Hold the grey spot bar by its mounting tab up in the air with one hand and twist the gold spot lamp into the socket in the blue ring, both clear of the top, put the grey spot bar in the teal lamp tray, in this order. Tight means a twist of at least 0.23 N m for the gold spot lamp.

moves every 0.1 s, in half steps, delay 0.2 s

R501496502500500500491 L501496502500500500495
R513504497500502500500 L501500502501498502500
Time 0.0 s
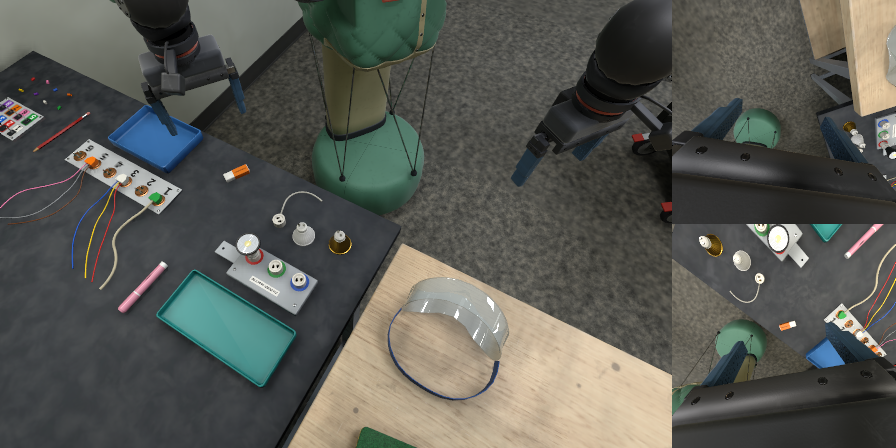C560 R441615367500600500408500460110e361563465 L581618340500600500408500460110e663582435

R530514487500506500483 L502504501500498506490
R547522479500508500500e509530428 L503510497502496509500
R556526476500510500500e513534419 L503512497504496509500
R561530475500510500491e518534416 L501512496503494511487
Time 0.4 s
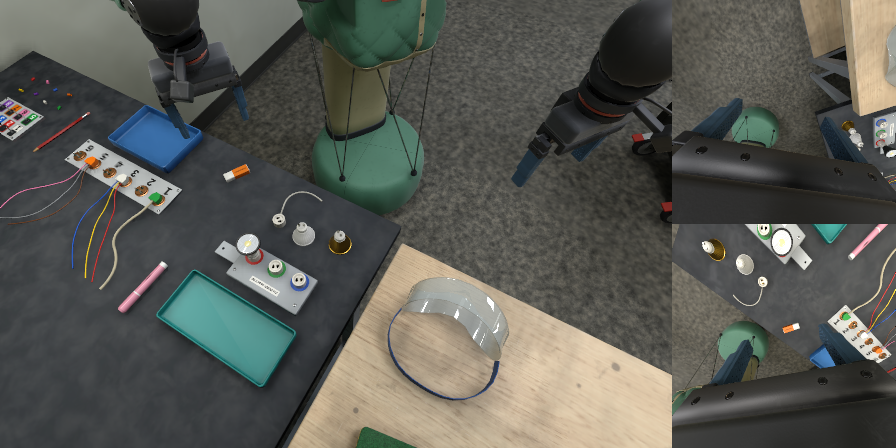C560 R447617364500600500407500463093e362565458 L581619339496600501409497458108e664584434

R558528476498510499500 L501508498503494511500
R556526476498510499500e538468442 L502508501503496511500
R556522478498510499492e551442447 L502508501503496511495
R565526474498510499500e564428445 L504510499503494511500
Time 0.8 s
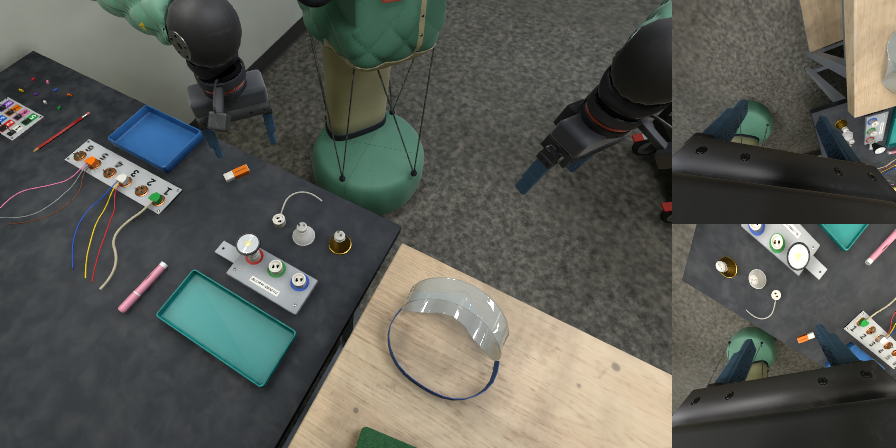C560 R459625358500600500404500471084e367565445 L581622338488599504411491455095e665588434

R573534468498512499491e575430435 L503514495505494514495
R576536464500512500500e580444426 L504516493505494514500
R581540461501514498492e586454419 L502516494504494516495
R581540461499514498500e588460418 L501514496504492516500
